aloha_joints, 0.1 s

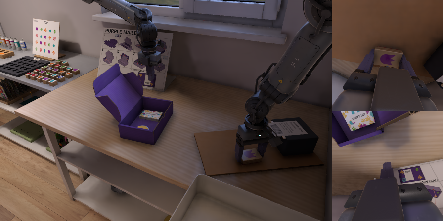R joints 6 46 -125 114 46 -63 41, -76 -192 124, 0 0 -100, 52 -86 0, 0. L joints -28 56 -81 87 23 -27 -40, -128 358 23, 0 0 -100, -91 40 0, 69. Torso joints 756. Base. Camera 434 711 619, -45 -70 -55, -83 56 -3
[-0.497, 0.978, -1.406, 1.525, 0.406, -0.474, -0.707, 0.74, 0.102, 0.808, -2.182, 1.985, 0.805, -1.100, 0.715, 0.00, 0.756, 0.000, 0.000, 0.000]

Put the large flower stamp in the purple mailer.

[-0.502, 0.991, -1.407, 1.546, 0.413, -0.481, -0.711, 0.71, 0.102, 0.807, -2.182, 1.985, 0.806, -1.101, 0.715, 0.00, 0.756, 0.000, 0.000, 0.000]
